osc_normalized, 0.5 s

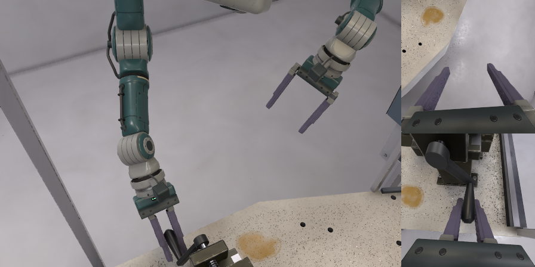R 381 -289 880, 67 3 -74, 0 -100 -4, 22. L 254 48 1009, -10 -42 -90, -84 -45 30, 80. Camera 695 -380 1621, -59 28 -76, 44 90 -1

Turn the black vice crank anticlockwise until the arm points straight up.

[0.001, -0.100, 0.385, -0.262, 0.007, 0.000, 1.00, 0.002, 0.000, 0.000, 0.000, 0.000, 0.000, -1.00]
